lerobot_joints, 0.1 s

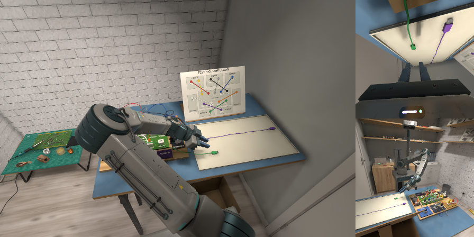R joints -45 59 -55 117 -9 34 -65, 472 -154 897, -13 -77 -62, 97 -22 6, 23. Torso joints 534. Base. Head -16 43. Camera 3 128 1551, 70 -20 -68, -28 -96 0
{"j1.pos": -45.4, "j2.pos": 59.2, "j3.pos": -55.5, "j4.pos": 117.5, "j5.pos": -9.0, "j6.pos": 33.7, "j7.pos": -64.9, "grip.pos": 21, "t1.pos": 534.1, "forward.pos": 0.0, "left.pos": 0.0, "turn_left.pos": 0.0, "pan.pos": -16.1, "tilt.pos": 42.8}

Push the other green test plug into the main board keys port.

{"j1.pos": -43.8, "j2.pos": 64.7, "j3.pos": -54.7, "j4.pos": 117.1, "j5.pos": -9.5, "j6.pos": 30.1, "j7.pos": -66.0, "grip.pos": 21, "t1.pos": 533.7, "forward.pos": -0.1, "left.pos": 0.0, "turn_left.pos": 0.0, "pan.pos": -16.1, "tilt.pos": 42.8}
